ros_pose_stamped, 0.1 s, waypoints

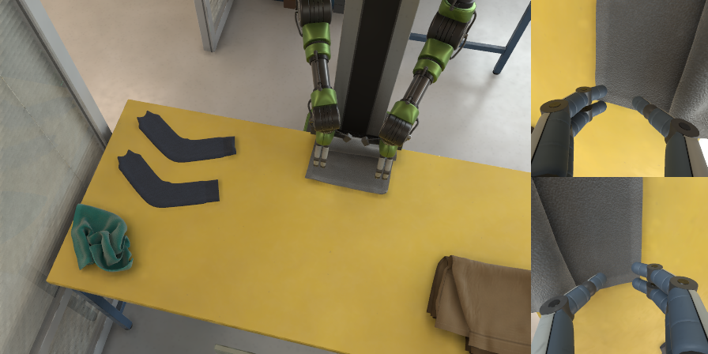R 459 -100 855, 31 0 -95, 95 -1 31, 32, tips 0 -25 145, 12 24 147, -12 24 146. L 459 101 855, 30 0 -95, -95 0 -30, 32, tips 0 25 145, 12 -24 147, -12 -24 147. Base. Camera 1325 -36 2328, -45 -14 -88, -23 97 -3
right_pose: {position: {x: 0.4586, y: -0.0998, z: 0.8551}, orientation: {x: 0.701, y: 0.696, z: 0.110, w: 0.109}}
right_gripper: {position: 0.0320}
right_thumb: {thumb_x: 0.0000, thumb_y: -0.0253, thumb_z: 0.1453}
right_index: {index_x: 0.0115, index_y: 0.0239, index_z: 0.1467}
right_middle: {middle_x: -0.0115, middle_y: 0.0237, middle_z: 0.1465}
left_pose: {position: {x: 0.4592, y: 0.1011, z: 0.8546}, orientation: {x: -0.699, y: 0.699, z: -0.109, w: 0.108}}
left_gripper: {position: 0.0323}
left_thumb: {thumb_x: 0.0000, thumb_y: 0.0253, thumb_z: 0.1453}
left_index: {index_x: 0.0115, index_y: -0.0242, index_z: 0.1465}
left_middle: {middle_x: -0.0115, middle_y: -0.0240, middle_z: 0.1465}
base: {forward: 0.0000, left: 0.0000, turn_left: 0.000}

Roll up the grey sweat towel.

right_pose: {position: {x: 0.4788, y: -0.1010, z: 0.8349}, orientation: {x: 0.708, y: 0.705, z: 0.030, w: 0.032}}
right_thumb: {thumb_x: 0.0000, thumb_y: -0.0249, thumb_z: 0.1460}
right_index: {index_x: 0.0115, index_y: 0.0242, index_z: 0.1470}
right_middle: {middle_x: -0.0115, middle_y: 0.0240, middle_z: 0.1465}
left_pose: {position: {x: 0.4795, y: 0.0987, z: 0.8346}, orientation: {x: -0.706, y: 0.707, z: -0.032, w: 0.030}}
left_gripper: {position: 0.0328}
left_thumb: {thumb_x: 0.0000, thumb_y: 0.0256, thumb_z: 0.1455}
left_index: {index_x: 0.0115, index_y: -0.0242, index_z: 0.1466}
left_middle: {middle_x: -0.0115, middle_y: -0.0239, middle_z: 0.1466}
base: {forward: -0.0002, left: 0.0000, turn_left: 0.000}
